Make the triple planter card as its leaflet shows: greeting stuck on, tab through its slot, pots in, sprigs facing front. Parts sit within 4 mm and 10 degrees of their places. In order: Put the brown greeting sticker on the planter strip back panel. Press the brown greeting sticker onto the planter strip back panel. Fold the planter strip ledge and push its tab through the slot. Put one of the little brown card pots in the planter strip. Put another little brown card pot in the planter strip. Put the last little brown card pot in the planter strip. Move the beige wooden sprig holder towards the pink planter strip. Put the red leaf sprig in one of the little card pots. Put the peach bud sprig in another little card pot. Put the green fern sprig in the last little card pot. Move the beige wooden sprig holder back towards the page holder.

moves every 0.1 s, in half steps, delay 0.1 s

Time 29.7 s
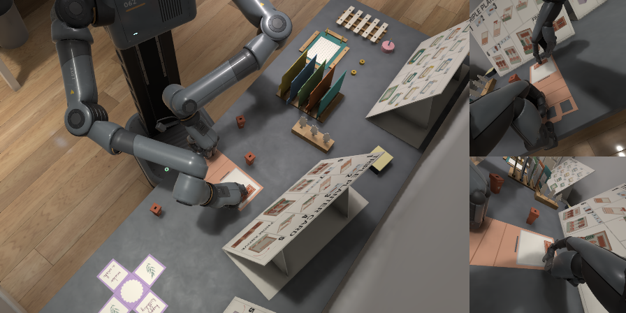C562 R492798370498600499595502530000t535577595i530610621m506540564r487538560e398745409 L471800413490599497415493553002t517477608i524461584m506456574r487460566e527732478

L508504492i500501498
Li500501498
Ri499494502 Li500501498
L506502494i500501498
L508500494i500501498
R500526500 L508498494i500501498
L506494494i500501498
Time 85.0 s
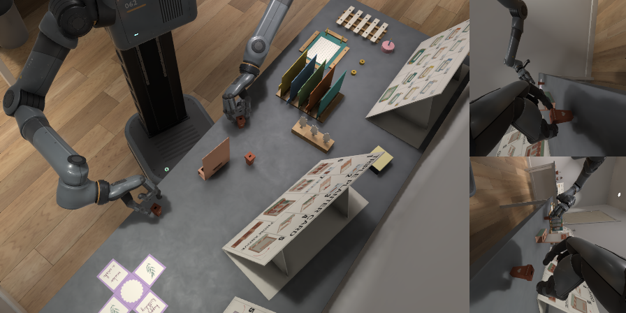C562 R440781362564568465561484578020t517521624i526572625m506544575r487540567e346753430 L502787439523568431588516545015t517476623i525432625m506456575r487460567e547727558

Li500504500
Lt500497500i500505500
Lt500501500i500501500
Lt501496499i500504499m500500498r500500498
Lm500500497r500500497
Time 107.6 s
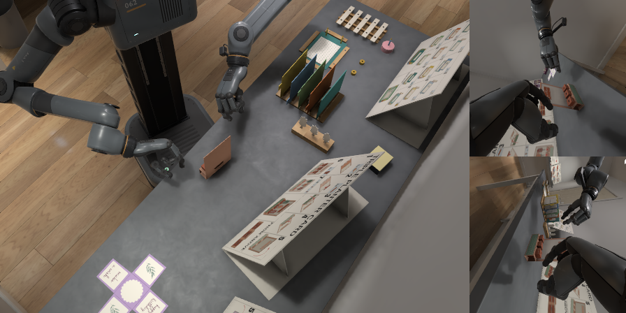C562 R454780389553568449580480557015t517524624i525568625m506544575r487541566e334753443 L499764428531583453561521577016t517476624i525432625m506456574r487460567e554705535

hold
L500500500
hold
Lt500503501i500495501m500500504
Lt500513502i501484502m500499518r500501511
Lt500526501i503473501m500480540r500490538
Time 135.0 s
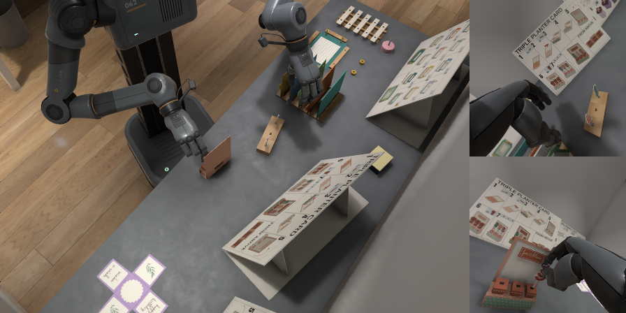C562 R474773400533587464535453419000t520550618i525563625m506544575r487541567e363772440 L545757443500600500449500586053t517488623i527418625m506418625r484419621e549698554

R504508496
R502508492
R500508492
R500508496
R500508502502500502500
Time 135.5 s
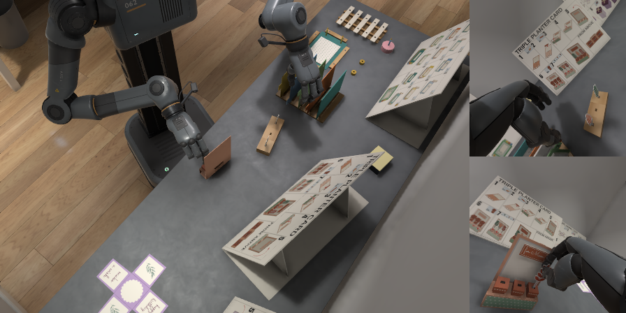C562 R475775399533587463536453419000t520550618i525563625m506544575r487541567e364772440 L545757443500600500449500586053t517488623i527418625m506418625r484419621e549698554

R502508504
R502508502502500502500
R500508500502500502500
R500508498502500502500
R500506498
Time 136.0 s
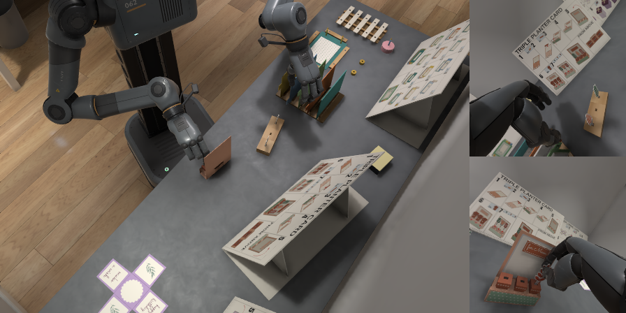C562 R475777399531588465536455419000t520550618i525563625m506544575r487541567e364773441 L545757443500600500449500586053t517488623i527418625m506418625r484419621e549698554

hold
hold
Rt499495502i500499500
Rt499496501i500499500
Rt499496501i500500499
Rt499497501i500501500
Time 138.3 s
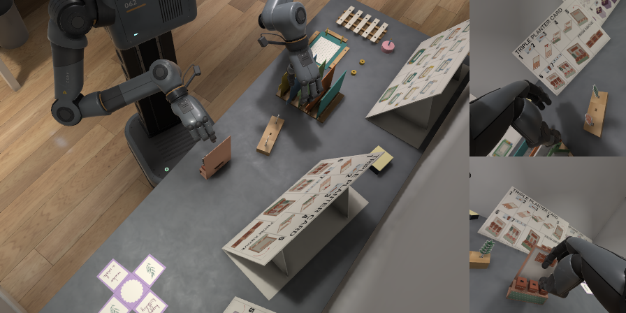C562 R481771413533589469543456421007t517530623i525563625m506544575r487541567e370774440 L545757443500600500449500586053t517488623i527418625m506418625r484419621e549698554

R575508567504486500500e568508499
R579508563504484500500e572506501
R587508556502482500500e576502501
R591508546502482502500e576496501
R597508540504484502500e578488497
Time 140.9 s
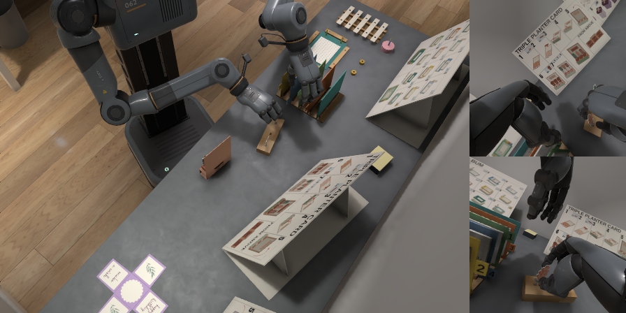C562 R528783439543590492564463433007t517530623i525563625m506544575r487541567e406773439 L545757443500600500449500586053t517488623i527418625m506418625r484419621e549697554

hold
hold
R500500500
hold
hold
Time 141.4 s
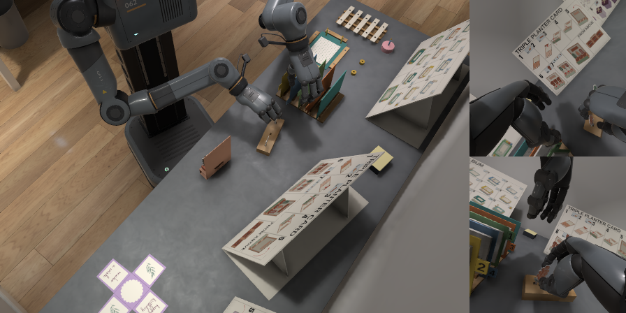C562 R528783439543590492564463433007t517530623i525563625m506544575r487541567e406773439 L545757443500600500449500586053t517488623i527418625m506418625r484419621e549697554

Rt500501500
Rt501505499
hold
Rt501505498
Rt501505498
Rt501505498
Rt501505498
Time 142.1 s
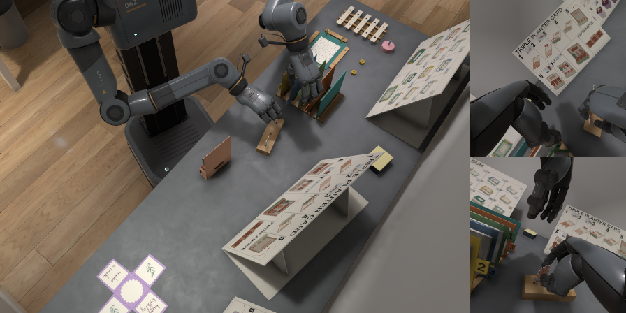C562 R528783439543590492564463433000t518537621i525563625m506544575r487541567e406773439 L545757443500600500449500586053t517488623i527418625m506418625r484419621e549697554

Rt501505498
Rt501505498
hold
Rt501503499
hold
Rt500502500
Rt500502500
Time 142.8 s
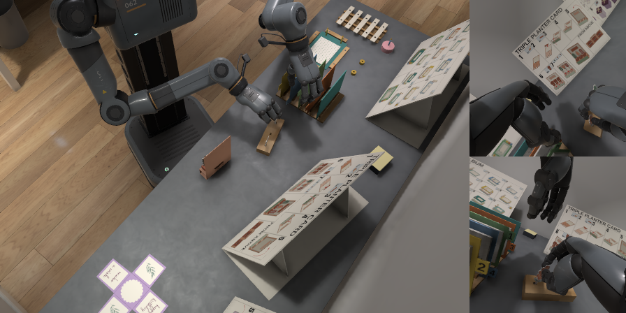C562 R528783439543590492564463433000t520544618i525563625m506544575r487541567e406773439 L545757443500600500449500586053t517488623i527418625m506418625r484419621e549697554

hold
Rt500502500
hold
Rt500502500
Rt501502499
Rt501503499
Rt501503499
hold
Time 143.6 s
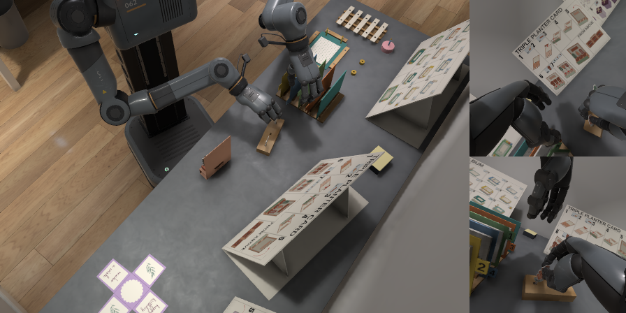C562 R528783439543590492564463433000t520548618i525563625m506544575r487541567e406773439 L545757443500600500449500586053t517488623i527418625m506418625r484419621e549697554

hold
Rt500502500
hold
hold
Rt501502499
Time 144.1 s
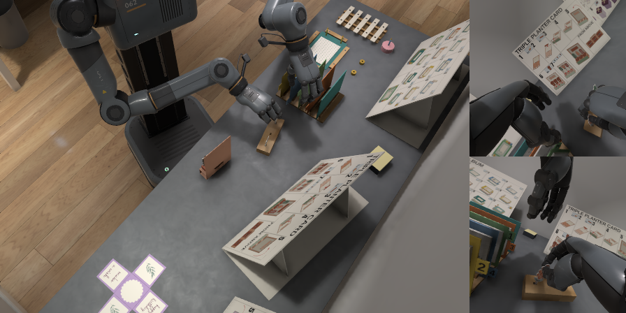C562 R528783439543590492564463433000t521550618i525564625m506544575r487541567e406773439 L545757443500600500449500586053t517488623i527418625m506418625r484419621e549697554

Rt501503499
hold
R500498500
R500486500i500498500
R500472500e506492488
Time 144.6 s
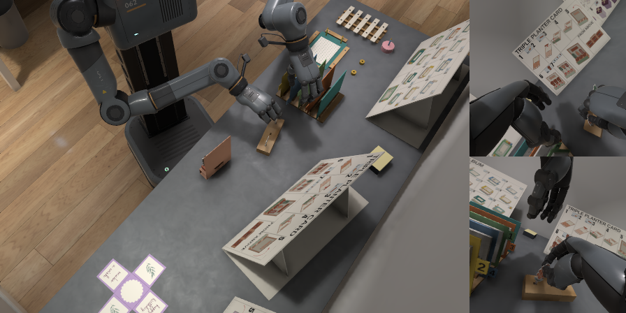C562 R528783439543590492564463433000t521552617i525564625m506544575r487541567e406773439 L545757443500600500449500586053t517488623i527418625m506418625r484419621e549697554

R498464500e510482474
R496460500e509476466
R482450496e502480472
R464444491500504500500e490494488
R432460485496512500500e464514505
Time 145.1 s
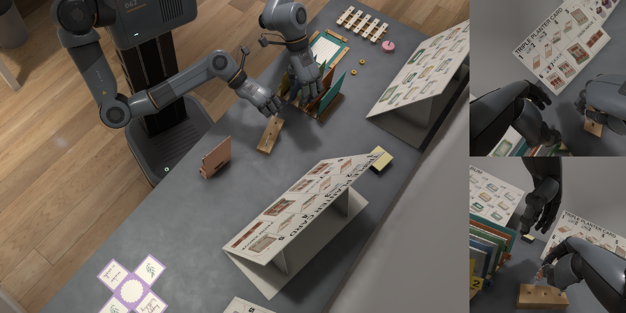C562 R527773438543590492564463433000t521552617i525564626m506544575r487541567e408768433 L545757443500600500449500586053t517488623i527418625m506418625r484419621e549698554

R406482476494520500500e438524509
R397494466492522498500e424520505
R401498458492522500500e420512501
R405502446492522500500e420504499
R413502436492522500500e422498497
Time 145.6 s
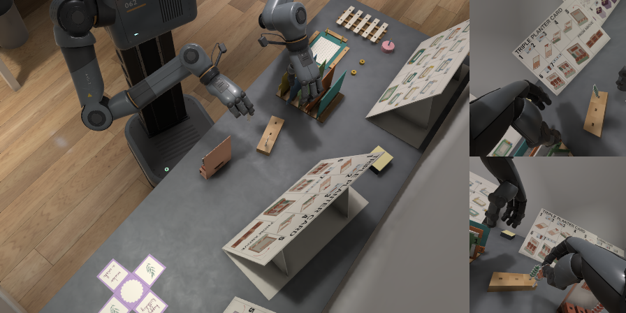C562 R504767430542589480552459425000t521552617i525564626m506544575r487541567e391772434 L545757443500600500450500586053t517488623i527418625m506418625r484419621e549697554

R423502427494520502500e428492495
R433502423494520502500e438488495
R445506431494518500500e448488497
R459510445494514500500
R473520466
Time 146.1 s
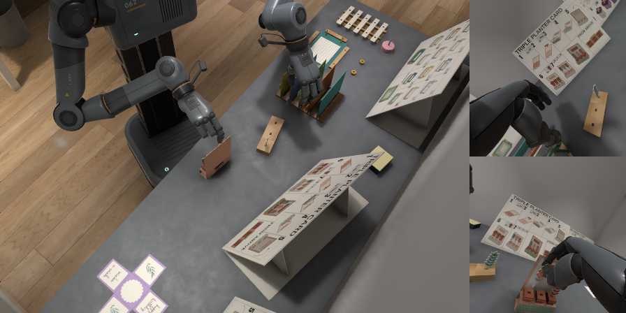C562 R484768411537587468538454420000t521552617i525564626m506544575r487541567e373770433 L545757443500600500450500586053t517488623i527418625m506418625r484419621e549697554

R486530482498504502500
R496522492
hold
R500500502
hold
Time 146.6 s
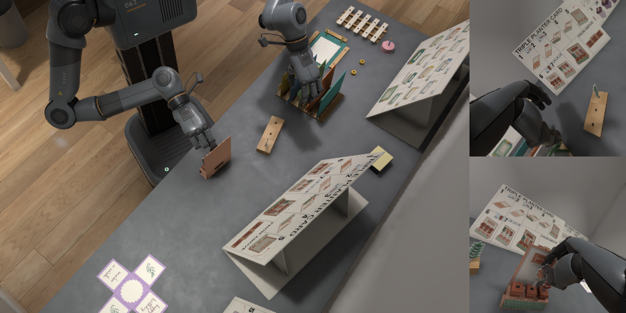C562 R480773406535587465535453419000t521552617i525564626m506544575r487541567e368770434 L545757443500600500449500586053t517488623i527418625m506418625r484419621e549697554

hold
hold
R502502504498500504500
R504504506496500506500
R504506502
R502506496500500502500
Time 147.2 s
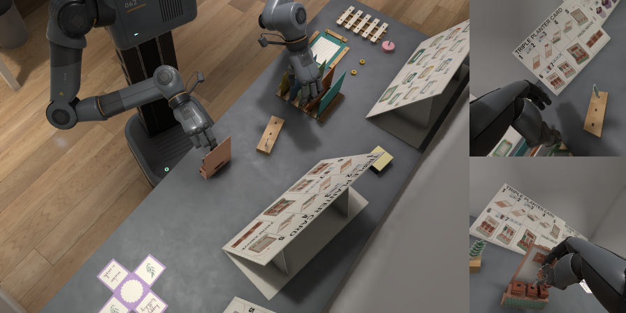C562 R480773407533587464536453420000t521552617i525564626m506544575r487541567e369770434 L545757443500600500449500586053t517488623i527418625m506418625r484419621e549697554

R500506492
R500506492
R502508496
R502508500502500502500
R500510502
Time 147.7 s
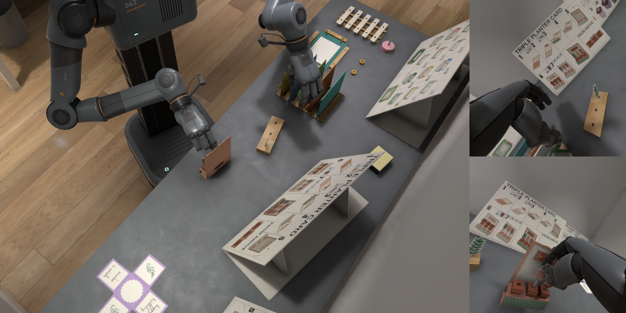C562 R480775405532587464537453420000t521552617i525564626m506544575r487541567e369770434 L545757443500600500449500586053t517488623i527418625m506418625r484419621e549697554

R500510502
R500510502502500502500
R500508500
hold
hold
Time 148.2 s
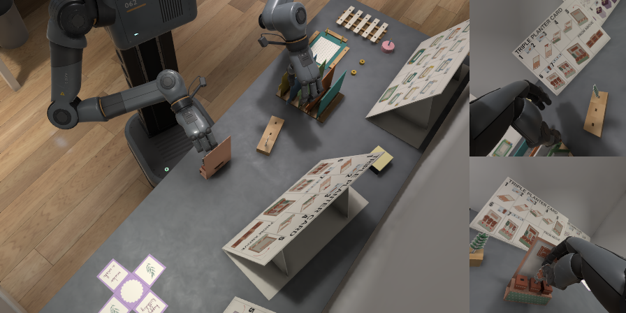C562 R481778406531589465537455419000t521552617i525564626m506544575r487541567e369770434 L545757443500600500449500586053t517488623i527418625m506418625r484419621e549697554

R500500500
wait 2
Rt499495502i500499500
Rt499496501i500499500
Rt499496502i500500499
Rt499497501i500501500
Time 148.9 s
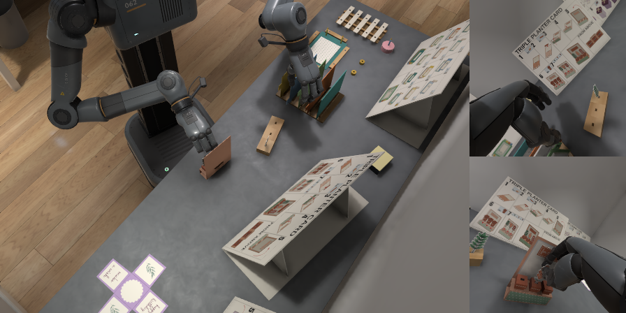C562 R481778406531589465537455419000t520548619i525564626m506544575r487541567e369771434 L545757443500600500449500586053t517488623i527418625m506418625r484419621e549697554

Rt499497501i500501500
Rt499496501
Rt499496501
Rt500496501
Rt500496501
Rt500496501
Rt499496501
Rt499496501
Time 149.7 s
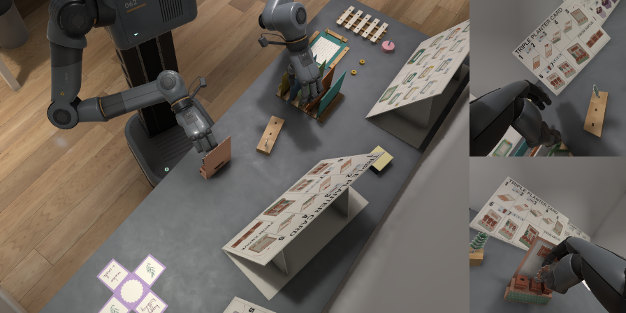C562 R481778406531589465537455419000t519540621i525565625m506544575r487541567e369771434 L545757443500600500449500586053t517488623i527418625m506418625r484419621e549697554

R500496500t499496501
R498484502t499496501e502494490
R496468504t499496501
R492464516t499496501
R491466530500498500500t499496501
R519478544502488502500t499496501
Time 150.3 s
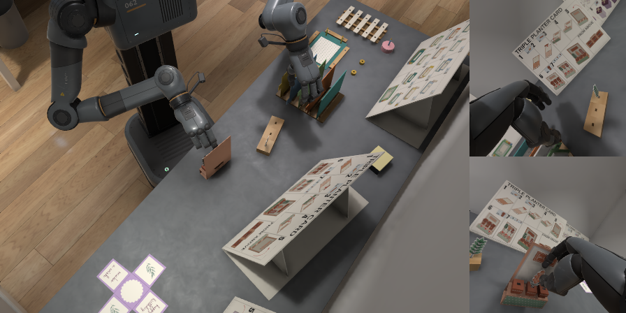C562 R480772407531588465537455419003t518534623i525565625m506544575r487541567e370770433 L545757443500600500449500586053t517488623i527418625m506418625r484419621e549698554

R553490553504480502500
R577498549504476500500e560502487
R589500540504476500500t500499500e568496483
R596500522504478502500e572492483
R596500506504478500500e570486483
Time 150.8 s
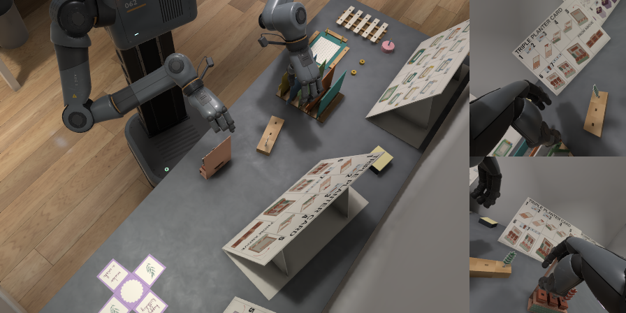C562 R494769419535590473551457425007t517530624i525565625m506544575r487541567e383771431 L545757443500600500449500586053t517488623i527418625m506418625r484419621e549698554

R592500496504480500500
R584502489504482500500
R568510489502486500500
R550518491502490498500
R528528494
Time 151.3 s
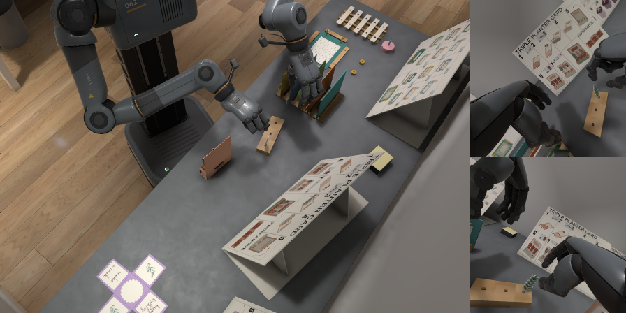C562 R518770419537591482564461434008t517530624i525565625m506544575r487541567e400767428 L545757443500600500449500586053t517488623i527418625m506418625r484419621e549698554

R508532496
R500522500
hold
hold
hold
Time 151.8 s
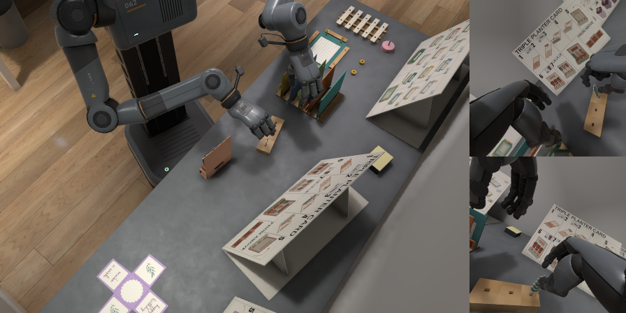C562 R521776419539591483565460435008t517530624i525565625m506544575r487541567e400767429 L545757443500600500449500586053t517488623i527418625m506418625r484419621e549698554

hold
R496510494506498498500
R494518490512496494500
R496520490512496494500e480502498
R496520494510498496500e484502498
R498520498e490504504
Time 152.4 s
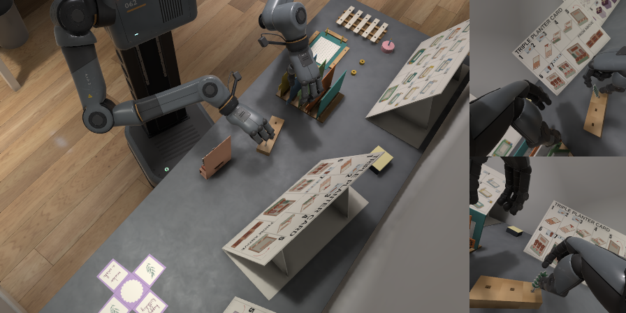C562 R521780417542590491565463434008t517530624i525565625m506544575r487541567e397768429 L545757443500600500449500586053t517488623i527418625m506418625r484419621e549698554

R498520502e492506506
R494516504
R490510504500500500500
hold
R498500500
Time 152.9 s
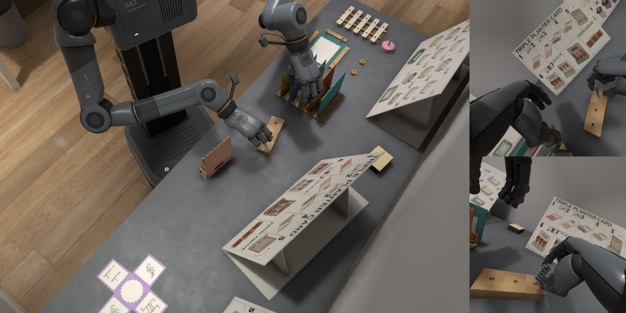C562 R519784418542590492565464433008t517530624i525565625m506544575r487541567e395769430 L545757443500600500449500586053t517488623i527418625m506418625r484419621e549698554

hold
R500500500
hold
hold
Rt500501500
Rt501505499
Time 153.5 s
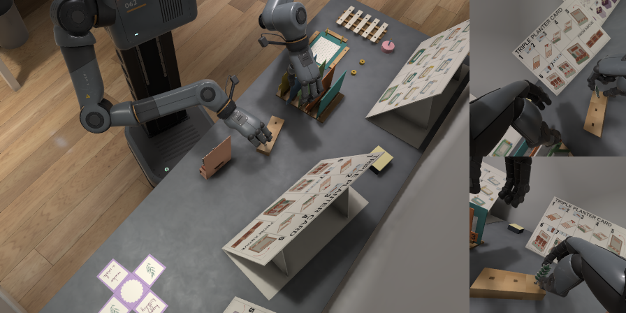C562 R519784418542590492565464433008t517530624i525565625m506544575r487541567e394769430 L545757443500600500449500586053t517488623i527418625m506418625r484419621e549698554

hold
Rt501505499
Rt501505498
Rt501505498
Rt501505498
Rt501505498
Rt501505498
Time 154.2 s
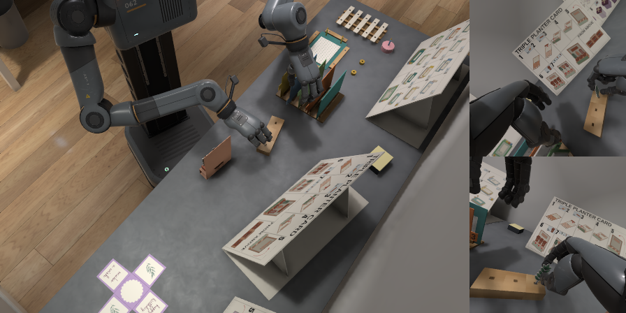C562 R519784418542590492565464433000t518539621i525565625m506544575r487541567e394769430 L545757443500600500449500586053t517488623i527418625m506418625r484419621e549698554

Rt501505498
Rt501505498
Rt501504498
Rt501504499
hold
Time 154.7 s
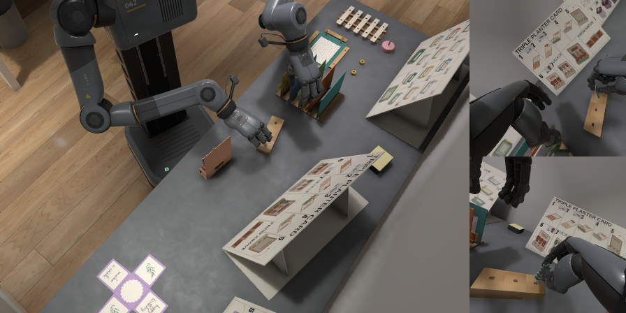C562 R519784418542590492565464433000t520546618i525565625m506544575r487541567e394769430 L545757443500600500449500586053t517488623i527418625m506418625r484419621e549698554

hold
Rt500502499
Rt500503499
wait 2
Rt501502500
hold
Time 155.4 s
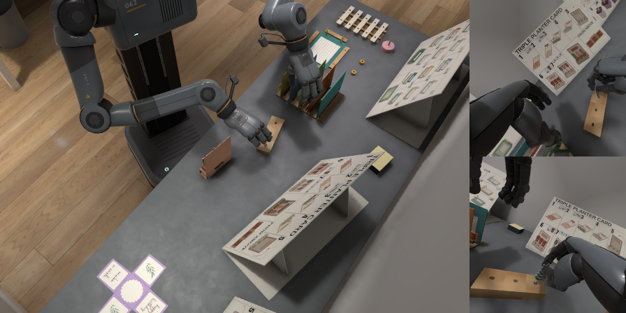C562 R519784418542590492565464433000t521551617i525565625m506544575r487541567e394769430 L545757443500600500449500586053t517488623i527418625m506418625r484419621e549698554

Rt501502499
Rt500502499
hold
Rt500501500
hold
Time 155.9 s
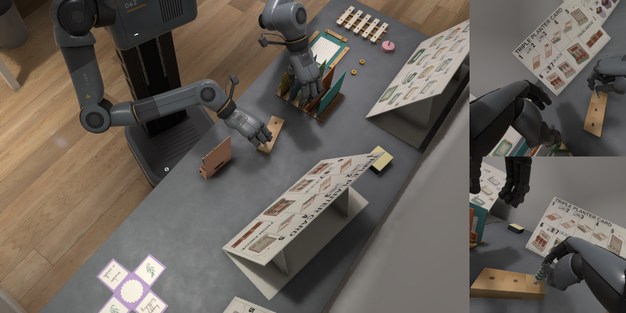C562 R519784418542590492565464433000t521552617i525565625m506544575r487541567e394769430 L545757443500600500449500586053t517488623i527418625m506418625r484419621e549698554

hold
hold
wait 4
R500486500
R498474500
R498466500
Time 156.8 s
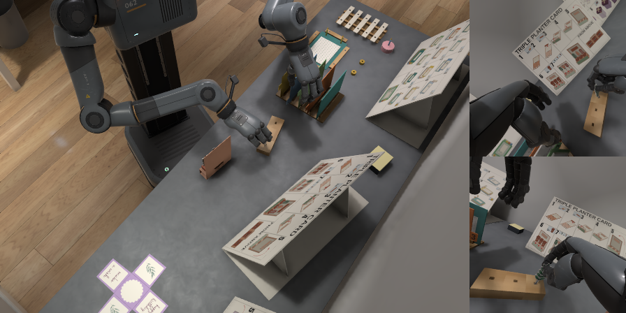C562 R519783418542590492565464433000t521552617i525565626m506544575r487541567e395769430 L545757443500600500449500586053t517488623i527418625m506418625r484419621e549698554

R496466502
R484460506500502500500
R464458509498506500500
R436470517494516498500e464508507
R412486520492526498500
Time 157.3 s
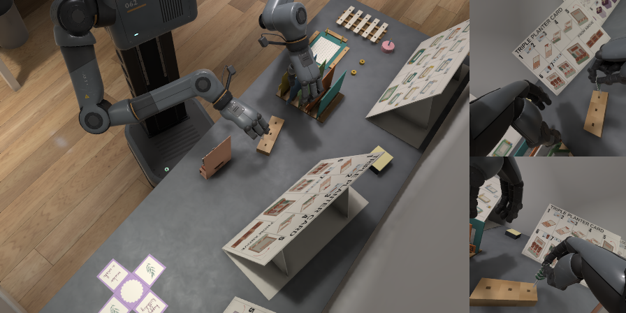C562 R515773419542590491563463432000t521552617i525565626m506544575r487541567e394768428 L545757443500600500449500586053t517488623i527418625m506418625r484419621e549698554

R402498508490530500500
R402502492488532500500
R420502475490530500500e450508515
R441504461490528500500e466500505
R461508463492520502500
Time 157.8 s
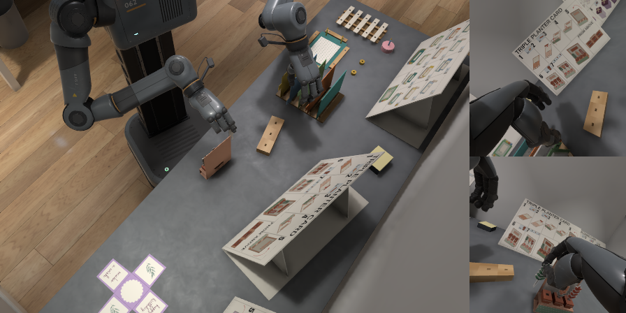C562 R491771418539588472543456422000t521552617i525565626m506544575r487541567e379772434 L545757443500600500450500586053t517488623i527418625m506418625r484419621e549698554

R476510476496510502500
R488506490
R496502498500502500500
hold
hold
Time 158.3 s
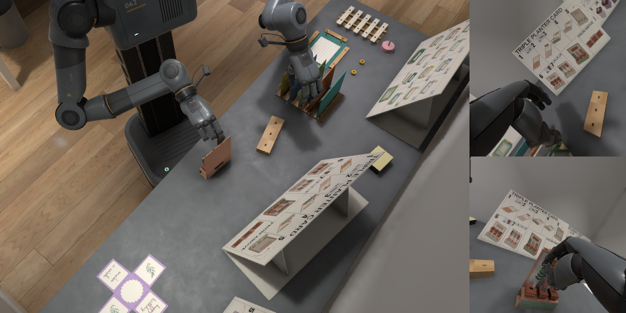C562 R485772412536587465536453419000t521552617i525565626m506544575r487541567e375772435 L545757443500600500449500586053t517488623i527418625m506418625r484419621e549698554

hold
R504506504496500502500
R508510506492502502500
R506510502494502502500
R504508496
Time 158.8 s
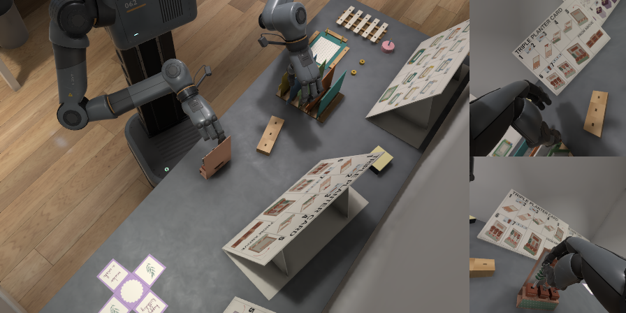C562 R486773413535586462536451420000t521552617i525565626m506544575r487541567e376773435 L545757443500600500449500586053t517488623i527418625m506418625r484419621e549698554

R502506494
R500506492
R500508496
R500508500502500500500
R502508502502500502500
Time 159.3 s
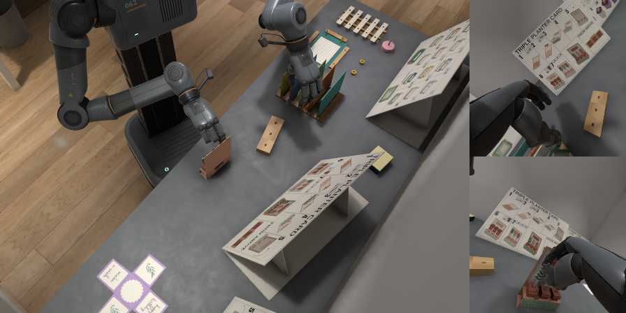C562 R487775412534586462536450421000t521552617i525565626m506544575r487541567e376772435 L545757443500600500449500586053t517488623i527418625m506418625r484419621e549698554

R502508502502500502500
R500510500502500502500
R500510500502500502500
R500506500502500502500
hold
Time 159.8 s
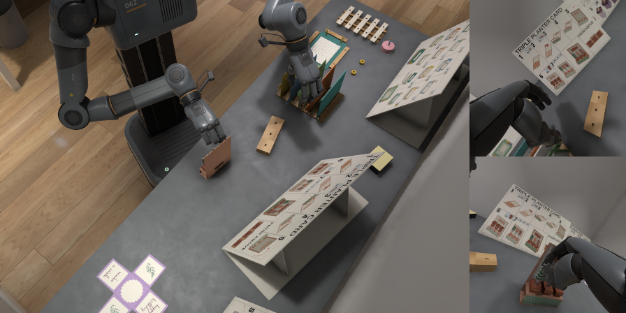C562 R487778412533587463536453420000t521552617i525565626m506544575r487541567e376773436 L545757443500600500449500586053t517488623i527418625m506418625r484419621e549698554

hold
Rt499495502
Rt499496501
Rt499496502
Rt499496501
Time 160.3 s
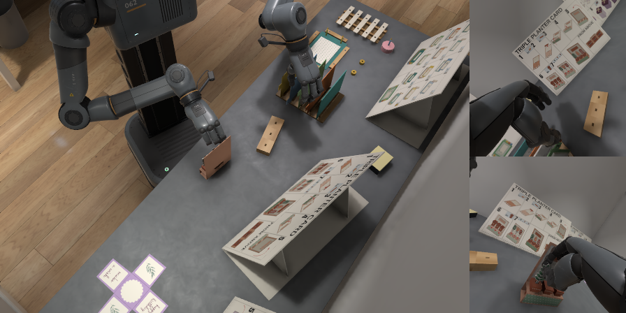C562 R487778412532587464537453420000t520549618i525565625m506544575r487541567e376773436 L545757443500600500449500586053t517488623i527418625m506418625r484419621e549698554

Rt499496501
Rt499496501
Rt499496501i500501500
Rt499496501
Rt499496501
Rt499496501
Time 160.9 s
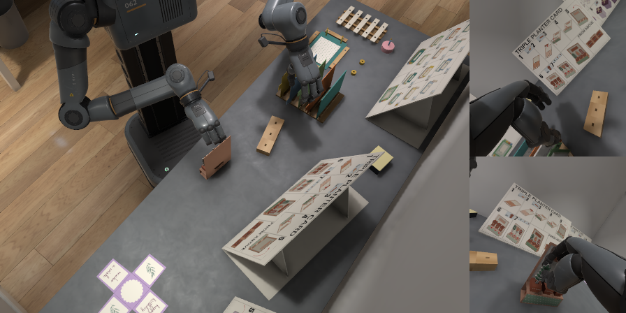C562 R487778412532587464537453420000t519542620i525566625m506544575r487541567e376773436 L545757443500600500449500586053t517488623i527418625m506418625r484419621e549698554

Rt499495501
Rt499495501
R500496500t499495501 L498502500
R498482500t500496501 L494508496500494500500
R496466504t500497501e506494490 L486518492500486500500
R480462510t500497501e496494492 L480526488500478500500
